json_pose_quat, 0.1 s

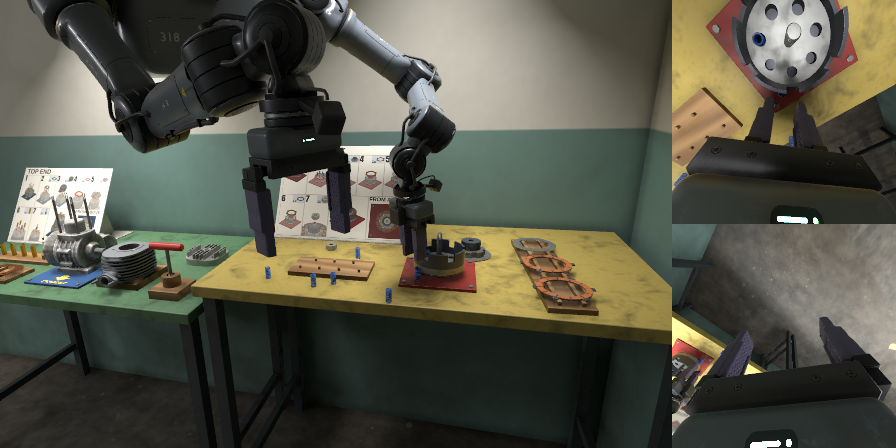R 603 -45 275, 2 3 -100, 15 -99 -3, 94. L 329 346 80, 0 11 -99, 100 0 0, 30. Base. Camera 1041 -244 431, -84 46 -29, 49 87 -4
{"right": {"position": [0.603, -0.045, 0.275], "rotation": [0.014, -0.997, -0.075, -0.013], "gripper": 0.094}, "left": {"position": [0.329, 0.346, 0.080], "rotation": [0.036, -0.706, -0.706, -0.039], "gripper": 0.030}, "base": [0.000, 0.000, 0.000]}

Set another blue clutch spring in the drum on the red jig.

{"left": {"position": [0.328, 0.345, 0.077]}}
